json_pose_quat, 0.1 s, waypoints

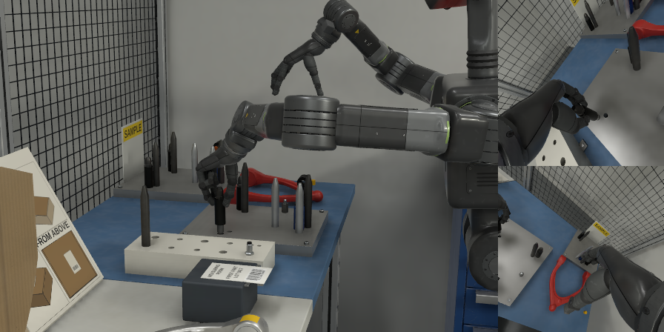R 453 -275 315, 0 0 -100, 100 -1 0, 96, tips 15 -12 123, 21 106 124, 4 106 125, -13 107 122, -28 104 102. L 576 48 104, 0 0 -100, -90 43 0, 16, tips 15 -30 124, 23 -61 125, 6 -61 126, -10 -42 56, -22 -42 51. Base. Camera 157 1599 562, 21 -95 -23, -98 -22 0
{"right": {"position": [0.453, -0.275, 0.315], "rotation": [0.002, -0.710, -0.704, -0.002], "gripper": 0.096, "thumb": [0.015, -0.012, 0.123], "index": [0.021, 0.106, 0.124], "middle": [0.004, 0.106, 0.125], "ring": [-0.013, 0.107, 0.122], "little": [-0.028, 0.104, 0.102]}, "left": {"position": [0.576, 0.048, 0.104], "rotation": [0.001, 0.535, -0.845, 0.000], "gripper": 0.016, "thumb": [0.015, -0.030, 0.124], "index": [0.023, -0.061, 0.125], "middle": [0.006, -0.061, 0.126], "ring": [-0.010, -0.042, 0.056], "little": [-0.022, -0.042, 0.051]}, "base": [0.000, 0.000, 0.000]}

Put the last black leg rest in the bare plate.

{"right": {"position": [0.453, -0.276, 0.315], "rotation": [0.001, -0.707, -0.707, 0.000]}, "left": {"position": [0.574, 0.049, 0.096], "rotation": [-0.001, 0.534, -0.845, 0.002], "gripper": 0.002, "thumb": [0.017, -0.051, 0.117], "index": [0.022, -0.051, 0.122], "middle": [0.006, -0.051, 0.121], "ring": [-0.011, -0.042, 0.056]}}
